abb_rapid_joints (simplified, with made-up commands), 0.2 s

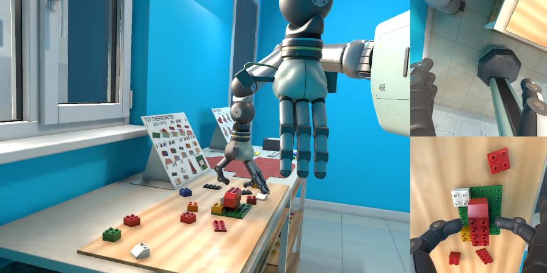R joints 102 53 -123 115 -65 -4 -16, 459 -287 80, 3 0 -100, -97 26 -3, 44, tips 0 -32 129, 23 90 139, 0 30 130, -23 93 137. L joints 139 58 -126 133 -79 22 -111, 395 290 279, 0 0 -100, 0 -100 0, 126, tips 0 76 145, 23 -74 147, 0 -74 147, -23 -74 147. Torso joints 745. Base. Camera 501 863 373, 5 -99 -12, -100 -6 5
T_ROB_R: MoveAbsJ [101.7,52.9,-123.1,114.5,-64.6,-4.5,-16.2], v10, fine, tool0;
T_ROB_R: g_MoveTo 43.7;
T_ROB_R: Set_thumb [0.0,-31.6,128.6];
T_ROB_R: Set_index [23.0,90.3,138.6];
T_ROB_R: Set_middle [0.0,29.8,130.2];
T_ROB_R: Set_ring [-23.0,93.3,137.0];
T_ROB_L: MoveAbsJ [138.8,58.3,-125.8,132.8,-79.4,22.3,-111.3], v10, fine, tool0;
T_ROB_L: g_MoveTo 126.1;
T_ROB_L: Set_thumb [0.0,75.7,144.9];
T_ROB_L: Set_index [23.0,-74.1,146.5];
T_ROB_L: Set_middle [0.0,-74.1,146.5];
T_ROB_L: Set_ring [-23.0,-74.1,146.5];
Set_torso [744.8];
Set_base [0.0,0.0,0.0];

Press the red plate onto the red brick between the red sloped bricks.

T_ROB_R: MoveAbsJ [104.4,50.3,-123.2,115.3,-65.4,-2.2,-14.9], v150, fine, tool0;
T_ROB_R: g_MoveTo 44.9;
T_ROB_R: Set_thumb [0.0,-31.8,128.9];
T_ROB_R: Set_index [23.0,101.3,130.5];
T_ROB_R: Set_middle [0.0,30.4,130.1];
T_ROB_R: Set_ring [-23.0,98.9,132.0];
T_ROB_L: MoveAbsJ [139.0,58.3,-125.8,132.6,-79.5,22.5,-111.4], v10, fine, tool0;
Set_torso [743.3];
